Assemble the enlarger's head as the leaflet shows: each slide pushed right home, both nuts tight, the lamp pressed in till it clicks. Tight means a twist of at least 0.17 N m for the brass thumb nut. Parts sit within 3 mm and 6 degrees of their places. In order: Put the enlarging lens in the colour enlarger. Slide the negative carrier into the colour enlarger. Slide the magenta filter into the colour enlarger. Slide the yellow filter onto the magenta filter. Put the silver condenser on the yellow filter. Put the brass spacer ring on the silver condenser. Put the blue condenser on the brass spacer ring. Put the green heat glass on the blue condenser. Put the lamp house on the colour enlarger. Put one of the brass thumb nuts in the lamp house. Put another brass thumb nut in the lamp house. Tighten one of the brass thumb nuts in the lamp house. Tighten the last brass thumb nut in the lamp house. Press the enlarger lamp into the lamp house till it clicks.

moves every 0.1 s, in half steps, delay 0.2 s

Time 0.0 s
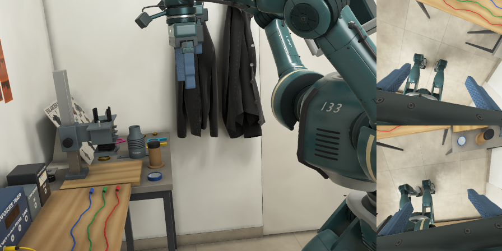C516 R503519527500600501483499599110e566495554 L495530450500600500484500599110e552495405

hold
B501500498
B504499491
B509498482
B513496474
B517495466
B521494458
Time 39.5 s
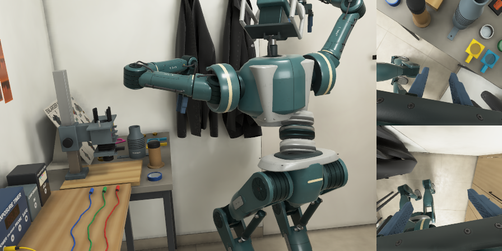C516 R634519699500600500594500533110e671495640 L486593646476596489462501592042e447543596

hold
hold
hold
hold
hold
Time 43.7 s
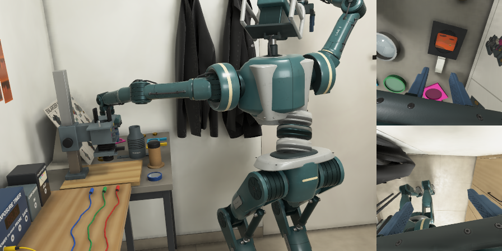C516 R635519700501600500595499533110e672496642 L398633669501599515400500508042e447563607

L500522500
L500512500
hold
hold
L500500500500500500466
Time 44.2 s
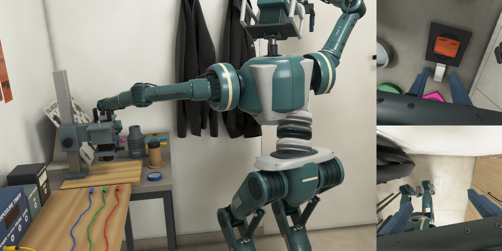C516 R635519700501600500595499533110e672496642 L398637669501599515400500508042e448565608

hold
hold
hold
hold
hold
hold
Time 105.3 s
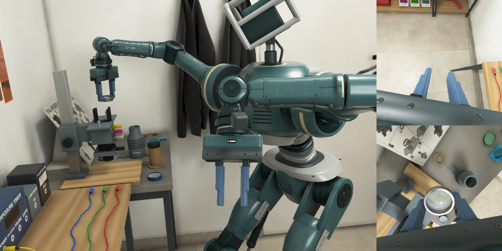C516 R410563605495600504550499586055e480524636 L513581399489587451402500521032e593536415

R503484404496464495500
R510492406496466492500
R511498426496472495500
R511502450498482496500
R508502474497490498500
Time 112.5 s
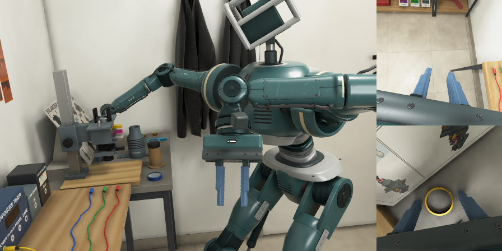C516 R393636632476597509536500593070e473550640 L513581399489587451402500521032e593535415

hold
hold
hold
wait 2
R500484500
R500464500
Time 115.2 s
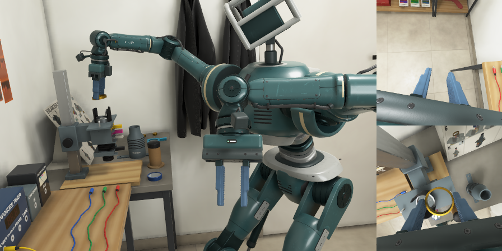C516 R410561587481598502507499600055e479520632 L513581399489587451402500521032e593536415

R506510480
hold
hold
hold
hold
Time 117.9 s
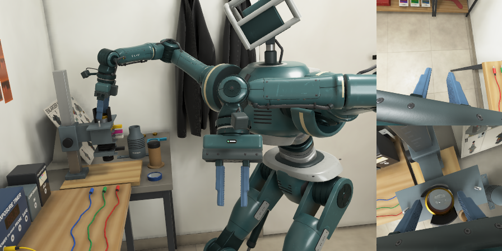C516 R412575579475597501503500600072e478524633 L513581399489587451402500521032e593536415

R524446504499500490503
R552460498500500478500
R576486486498498470500
R579524471499496473500
R574558460500496478500
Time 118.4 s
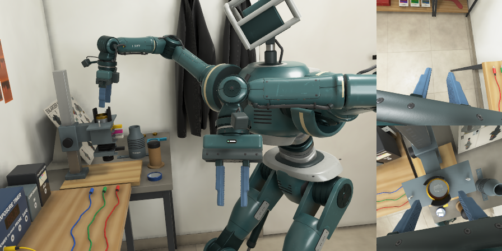C516 R423564578489599500503500600075e480520633 L513581399489587451402500521032e593536415

R564578458500496486500
R555584464499496490500
R550588471500496493500e483526503
R547592476
R544594481498496499500
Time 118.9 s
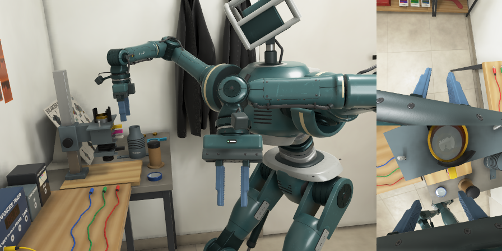C516 R440584569502600501499499600075e477524633 L513581399489587451402500521032e593535415

R542594487498496499500
R541596496498496499500
R540596500499496502500
R539594506498496503500
R535588509
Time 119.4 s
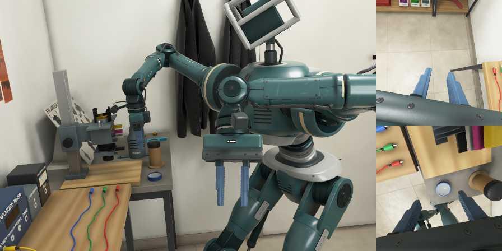C516 R452611566502600501495500600075e473531633 L513581399489587451402500521032e593535415

R525566509499498502500
R517542507501498503500
R509520504
hold
hold
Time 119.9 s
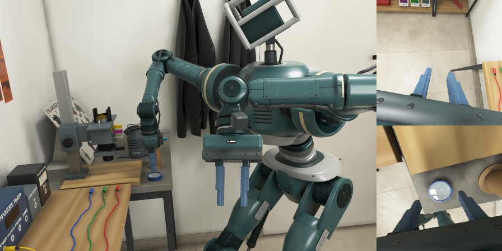C516 R458627568500600500493500600075e470535632 L513581399489587451402500521032e593535415

hold
R496514499
R493528500
R493534503
R496532502
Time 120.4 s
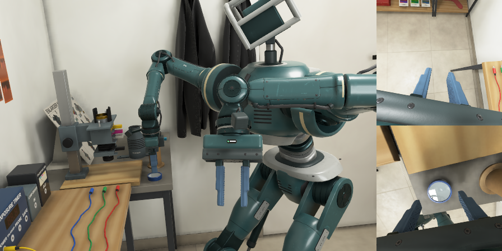C516 R457630568500600500493500600075e469536631 L513581399489587451402500521032e593535415

R500528500
R500522500
R500512500
R500504500
hold
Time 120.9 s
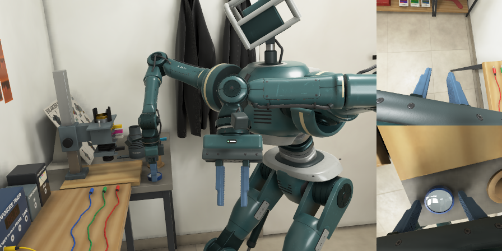C516 R457637568500600500493500600075e466537628 L513581399489587451402500521032e593535415

R500500500500500500471
hold
hold
hold
hold
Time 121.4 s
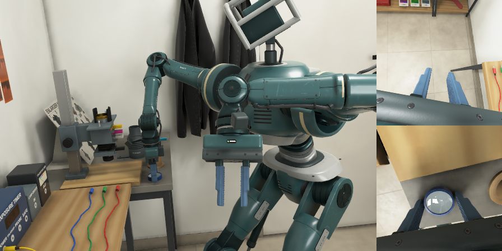C516 R457637568500600500493500600056e466537628 L513581399489587451402500521032e593535415

hold
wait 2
R500484500
R497464501
R491438503499500502500
R481418507499500504500
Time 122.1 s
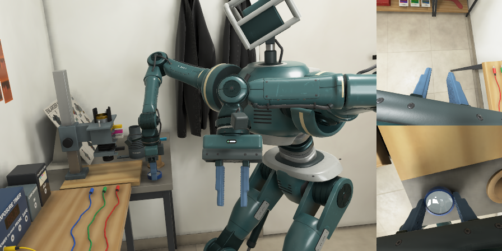C516 R456632568500600500493500600055e468537630 L513581399489587451402500521032e593535415

R477406506501500506500e537496539
R472400506501500506500e532492528
R471398505501500506500e527482518
R469398503
R467398502501500503500
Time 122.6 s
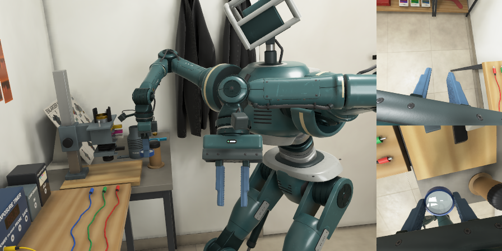C516 R449605570495600499493500600055e477534639 L513581399489587451402500521032e593536415

R466400501501500503500
R463400502
R460402502
R455406504
R448410506
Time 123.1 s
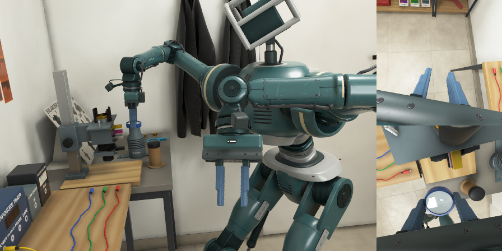C516 R439577570494600499493500600055e481524636 L513581399489587451402500521032e593536415

R438420514501500498500
R426436521501500496500
R419470528502500494500
R419502535503500492500
R437518530502500494500
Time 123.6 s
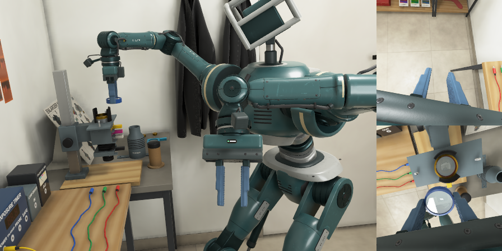C516 R423561575498600500493500600055e478516626 L513581399489587451402500521032e593536415

R461520520
R483512511
R495504504
hold
hold
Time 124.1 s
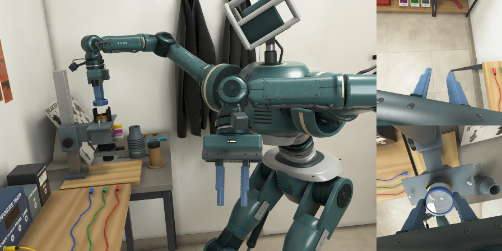C516 R413564579500600500492500600055e474517623 L513581399489587451402500521032e593536415

R500508500501500498500
R501516498
R501520498
R500520500
R500524500
R500528500
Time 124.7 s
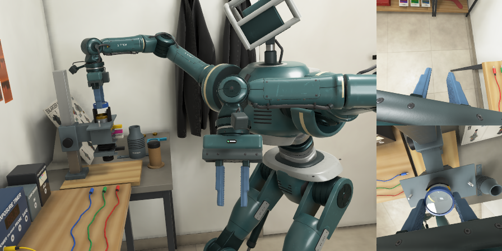C516 R413567579501600501492499600055e473518623 L513581399489587451402500521032e593536415

R500524500
R500520500
hold
R500502500
hold
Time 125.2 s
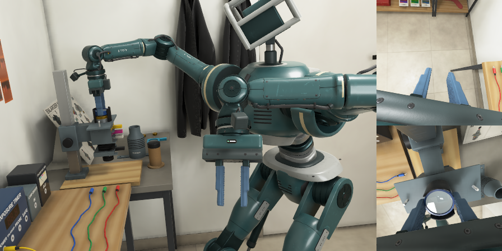C516 R413574579501600501492499600055e473520624 L513581399489587451402500521032e593536415

hold
R500500500498500499517
hold
hold
hold
hold
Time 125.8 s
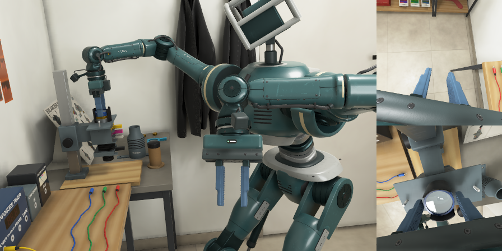C516 R413574579502600500492500600072e472520624 L513581399489587451402500521032e593536415

hold
R500484500
R501466503502502501500
R502452516501506503500
R502448533501512503500
R502452559499524504500
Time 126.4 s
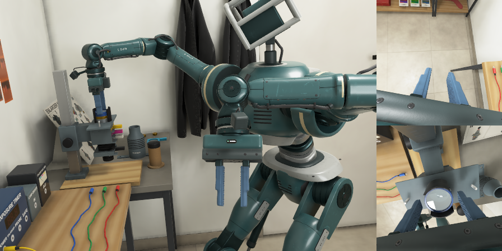C516 R413567580501600500495500600072e474518624 L513581399489587451402500521032e593536415

R504460582500532507500
R505474594502534508500
R503490598502534511503
R500508601504534512500
R499524603507532512500
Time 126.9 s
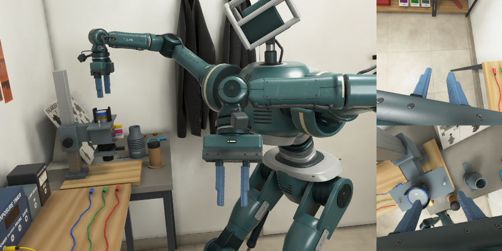C516 R414558600494600501520500598072e482522636 L513581399489587451402500521032e593536415

R498538597507530512500e530550549
R499548593507526512500e532552545
R499556588508524513500e536548540
R499564585510522514500
R501568582510518514500
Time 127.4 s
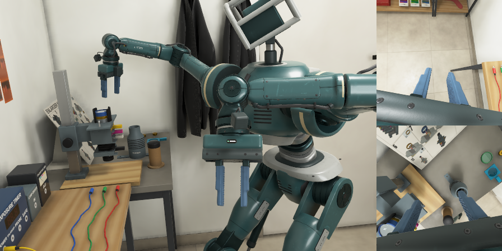C516 R414567627483598508547501588075e491536650 L513581399489587451402500521032e593535415

R504570582509516511500
R505572580509516511500
R507574577509516511500
R509576573511514512500
R510576572511510512500
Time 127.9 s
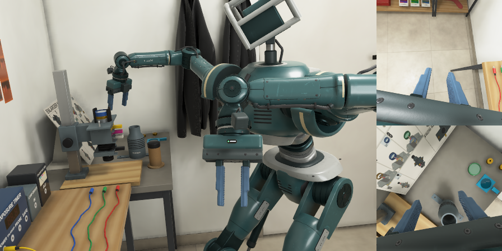C516 R415588652474594522563500578075e503535654 L513581399489587451402500521032e593535415

R510576572513510513500
R513578571512510515500
R519578570512506515500e511506505
R521574569514506514500e507508504
R524572566514504514500e501508503
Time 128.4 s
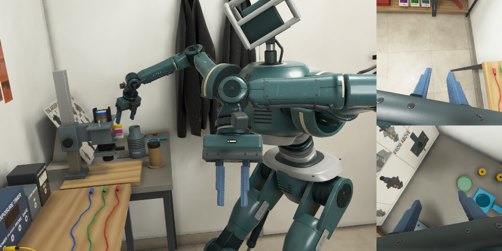C516 R418610673464587535570500572075e507534656 L513581399489587451402500521032e593536415

R526566563514502514500e498510503
R523548549512502510500
R516530530509502508500
R508514513
hold
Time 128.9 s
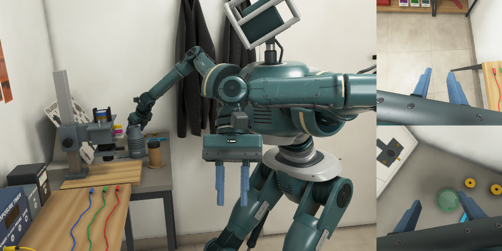C516 R424625687456578545572500570075e507537656 L513581400489587451402500521032e593535415

R500500500
hold
R499502502
R498512506
R498524511
R497530508
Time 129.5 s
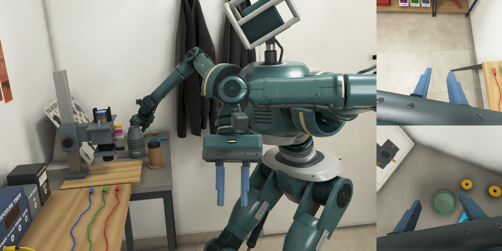C516 R424627688456577546572500569075e506538656 L513581399489587451402500521032e593535415

R499530504
R502526501
R500520500
R498512499
hold
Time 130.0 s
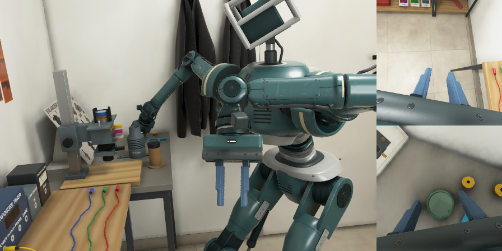C516 R424635689456577546572500569075e503542656 L513581399489587451402500521032e593535415

hold
R500500500500500500471
hold
hold
hold
hold
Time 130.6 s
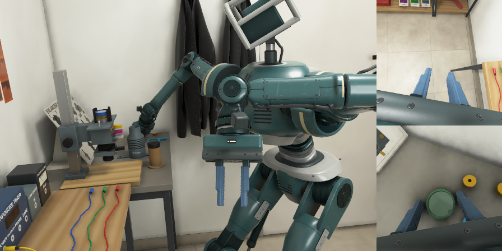C516 R424635690456577546572500569059e503542656 L513581399489587451402500521032e593535415

hold
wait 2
R500484500
R501466496500498500500
R500448471500492500500
R499438444500486500500
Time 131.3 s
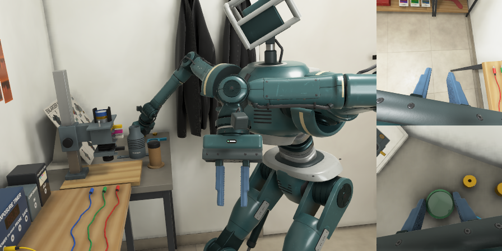C516 R424631689455577546572500570054e504540656 L513581399489587451402500521032e593535415

R498432427500482500500e542464499
R495430420500480500500e538466497
R494428419498480499500e529466493
R494428419498480499500
R494428419500480500500
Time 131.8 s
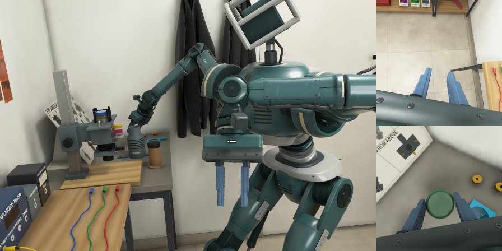C516 R423614672449577539561500580054e514530655 L513581399489587451402500521032e593535415

R494428419500480500500
R492426421500480500500
R491426420499480502500
R489428419497480501500
R489430419498482499500e501492496
